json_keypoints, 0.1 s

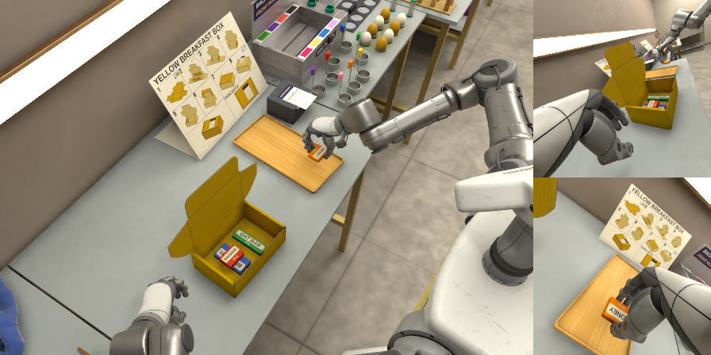R 598 -341 889, 0 0 -100, 100 -1 0, 36, tips 14 23 134, 25 75 136, 7 75 136, -11 45 62. L 559 278 937, 0 -34 -94, -71 66 -24, 30, tips 15 -27 134, 25 -73 135, 6 -74 135, -11 -44 71. Base. Camera 130 511 1969, 38 -49 -78, -79 -62 0
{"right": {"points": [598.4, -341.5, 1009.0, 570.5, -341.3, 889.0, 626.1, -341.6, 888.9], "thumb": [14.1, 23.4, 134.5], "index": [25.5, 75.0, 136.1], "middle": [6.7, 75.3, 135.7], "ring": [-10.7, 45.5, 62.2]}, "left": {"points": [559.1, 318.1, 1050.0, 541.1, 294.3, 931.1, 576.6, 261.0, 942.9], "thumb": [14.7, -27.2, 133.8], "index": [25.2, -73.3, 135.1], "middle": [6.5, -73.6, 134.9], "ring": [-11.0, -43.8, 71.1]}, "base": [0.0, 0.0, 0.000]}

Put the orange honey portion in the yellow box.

{"right": {"points": [592.8, -312.1, 1024.3, 572.9, -315.1, 904.2, 613.2, -308.6, 904.3], "thumb": [14.1, 33.4, 132.5], "index": [24.9, 69.7, 135.1], "middle": [6.2, 71.3, 134.7], "ring": [-10.7, 44.7, 62.7]}, "left": {"points": [559.3, 318.3, 1049.9, 541.2, 294.6, 931.0, 576.9, 261.2, 942.9], "index": [25.5, -73.0, 135.1], "ring": [-11.0, -43.7, 71.2]}, "base": [0.0, 0.1, 0.000]}
